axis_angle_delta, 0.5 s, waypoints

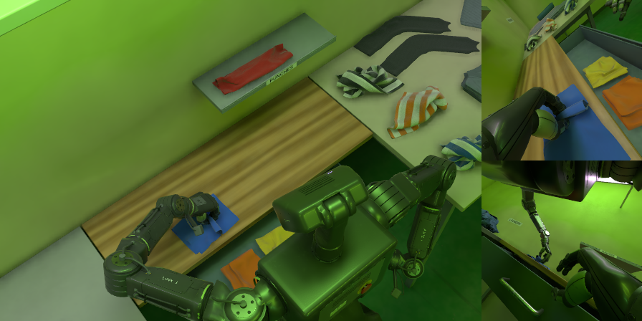R 125 -189 797, 73 51 -46, 38 25 89, 33, tips 15 23 125, 24 71 126, 6 71 125, -10 40 66, -22 39 60. L 455 56 816, 0 -1 -100, -5 100 -1, 1, tips 17 -41 123, 24 -57 125, 7 -56 125, -10 -43 56, -22 -42 51. Base. Camera -325 439 2433, 46 -31 -83, -62 -79 -5

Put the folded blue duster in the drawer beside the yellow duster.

right position: 0.0 0.0 0.0; gripper: 3.3; thumb: 0.0 0.0 0.0; index: 0.0 0.0 0.0; middle: 0.0 0.0 0.0; ring: 0.0 0.0 0.0; little: 0.0 0.0 0.0
left position: 0.0 0.1 4.3; rotation: 0.97 0.19 -0.15 0.1; gripper: 0.0; thumb: 0.1 -1.4 -0.5; index: -0.2 1.0 -0.3; middle: -0.1 0.8 -0.4; ring: 0.0 0.0 0.0; little: 0.1 0.1 0.1
base: 0.0 0.0 0.0
